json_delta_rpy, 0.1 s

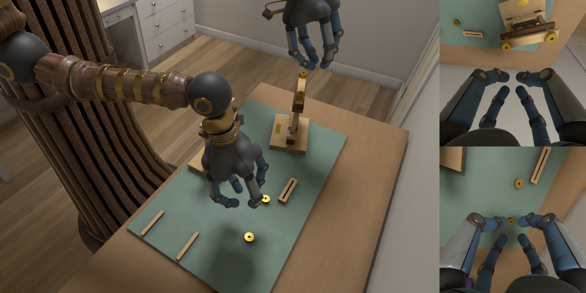R 600 -186 139, 28 0 -96, 79 -57 23, 37, tips 0 -28 179, 28 0 178, 0 29 179, -29 0 179. L 674 159 329, 39 -6 -92, -59 75 -29, 26, tips 0 23 178, 23 0 179, 0 -23 179, -23 0 179. Base. Camera 714 -577 720, -29 64 -72, 92 40 -2

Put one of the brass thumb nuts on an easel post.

{"right": {"position": {"x": 7.3, "y": -9.5, "z": -9.6}, "rotation": {"roll": -0.3, "pitch": -1.2, "yaw": 1.0}}, "left": {"grip": 0.14}}
